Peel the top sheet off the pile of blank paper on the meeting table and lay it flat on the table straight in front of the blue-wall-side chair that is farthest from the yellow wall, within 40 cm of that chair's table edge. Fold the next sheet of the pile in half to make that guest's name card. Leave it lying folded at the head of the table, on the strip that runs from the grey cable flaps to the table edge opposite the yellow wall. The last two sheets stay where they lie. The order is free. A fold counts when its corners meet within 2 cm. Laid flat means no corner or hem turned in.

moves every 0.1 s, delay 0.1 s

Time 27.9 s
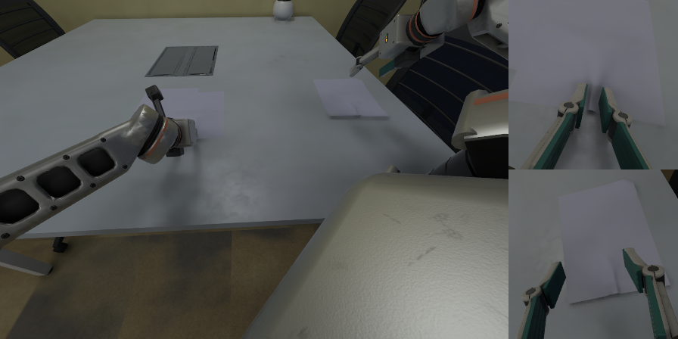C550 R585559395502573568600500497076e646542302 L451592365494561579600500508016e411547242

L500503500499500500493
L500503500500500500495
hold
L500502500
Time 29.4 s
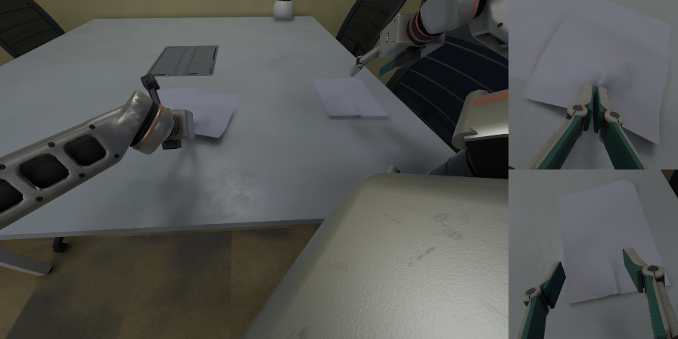C550 R585559395502573568600501497076e646542302 L451584364493561579600500508002e410543242

L501444486
L501439481
L502437478
L502438476
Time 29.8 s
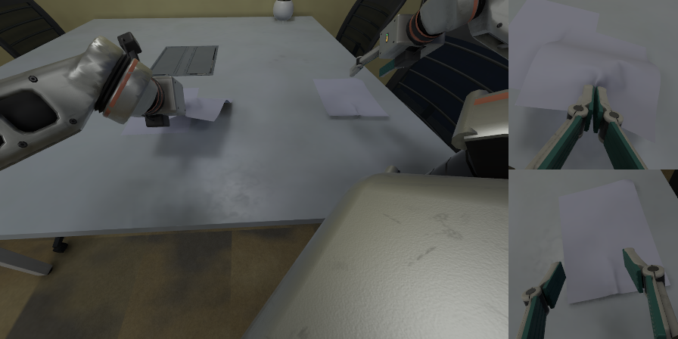C550 R585559395502573568600501497076e646542302 L451562359493561579600500508001e407528239

L503441477
L503446479
L502458484
L501471488
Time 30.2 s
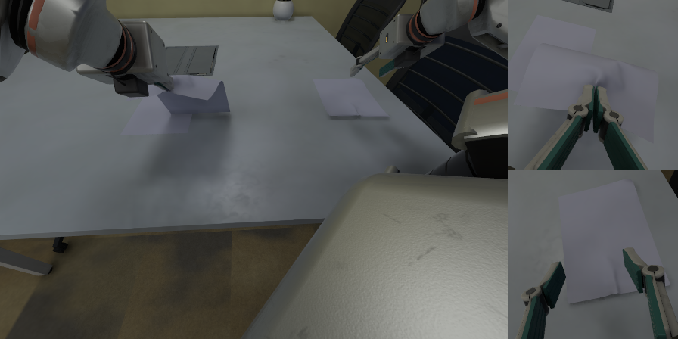C550 R585559395502573568600501497076e646542302 L452544352493561579600500508001e405517235

L500485493
L500493497
hold
hold
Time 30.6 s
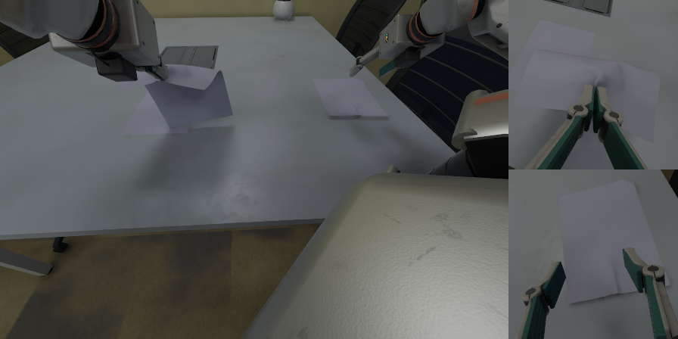C550 R585559395502573568600500497076e646542302 L452540350493562579600500508001e405514234

hold
hold
hold
hold
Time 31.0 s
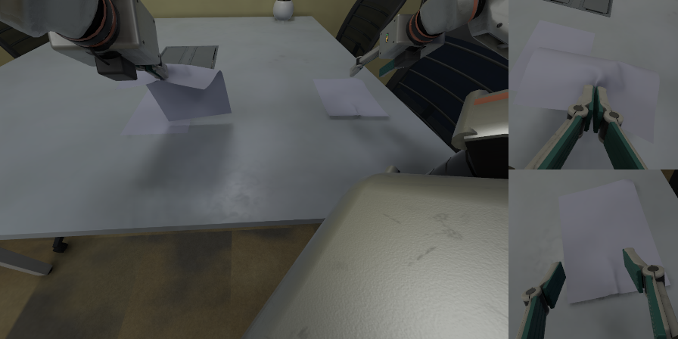C550 R585559395502573568600501497076e646542302 L452540350493562579600500508001e405514234

hold
hold
hold
hold
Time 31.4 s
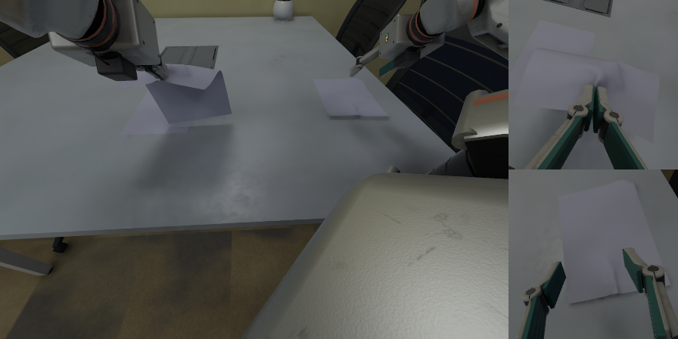C550 R585559395502573568600500497076e646542302 L452540350493562579600500508001e405514234

hold
hold
hold
hold
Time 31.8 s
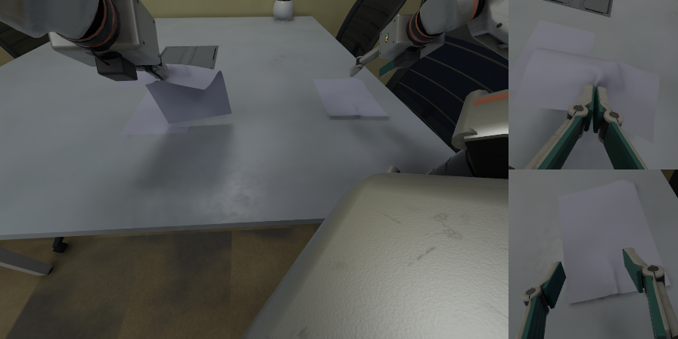C550 R585559395502573568600500497076e646542302 L452540350493562579600500508001e405514234

hold
L499500499
L496500495499500500500
L492499489498500500500
L484498476497500499500
R499500499500500500497 L477498464495500499500
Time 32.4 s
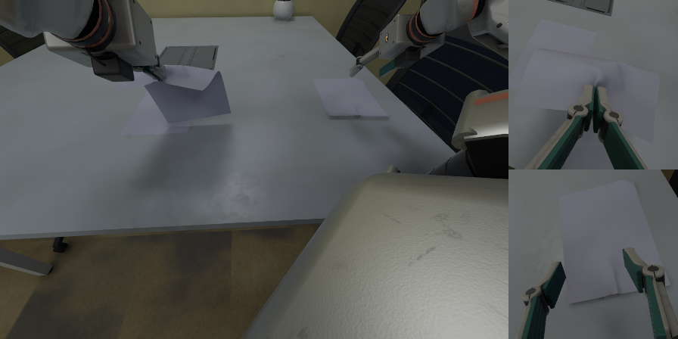C550 R585559395502573568600501497076e646542302 L451540347493562578600500508001e402514231

R494500498 L469497454493500499500
R486500496499498500489 L466497449492501499500e469488458
R472501494498495499500 L465497446491501499500e470488455
R458501490497492499491 L464497444491500499500e472489453
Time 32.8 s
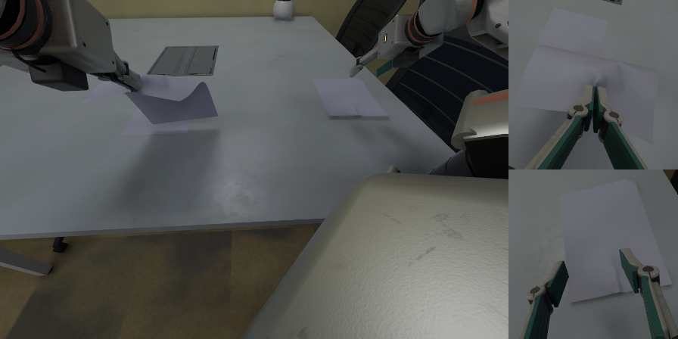C550 R584559395501573568600501497065e646541303 L442539335494567574600500508001e394512222

R446502487497491499500 L464496444491500499500e474493453
R440502485497489500490 L464496444491500499500
R436502484496488499500 L463496443491501499500
R434502484496488499490 L462497442491501500500
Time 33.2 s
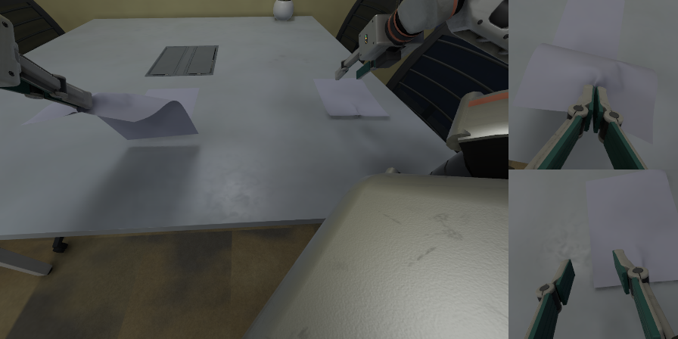C550 R568559391496575566600500507047e642538313 L430537316495573568600500508001e385509205

R434502483496488499500 L464496442491501500500
R434502483496488500490 L467497442490500499500
R434502484496488500500 L473498441490500499500
R434502484496488500492 L479499439490501499500
